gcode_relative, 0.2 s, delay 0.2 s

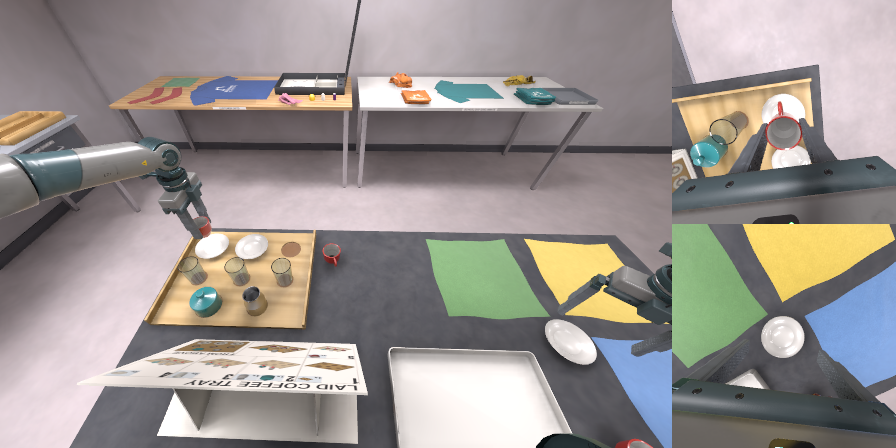R 335 -619 110, 0 0 -100, -70 -71 0, 126. L 702 386 113, 0 0 -100, 100 -8 0, 56. Base. Camera 145 -15 680, 69 -3 -72, -5 -100 -1

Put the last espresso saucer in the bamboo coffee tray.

T1 G91 G1 X1.1 Y0.4 Z-17.8 A0.0 B0.0 C0.0 S128.0
T2 G91 G1 X0.0 Y0.0 Z0.0 A0.0 B0.0 C0.0 S51.4
